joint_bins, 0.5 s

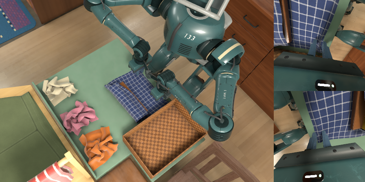R joints 101 23 -107 130 -91 73 15, 284 -50 20, 0 1 -100, 100 -1 0, 19. L joints 101 41 -109 136 87 -75 5, 289 125 20, -1 -1 -100, -100 -1 1, 19. Torso joints 248. Base. Camera 734 437 1212, -28 -31 -91, -79 61 4

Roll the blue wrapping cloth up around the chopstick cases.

125 127 125 128 124 127 129 45 125 127 125 127 123 130 129 45 128 128 128 128
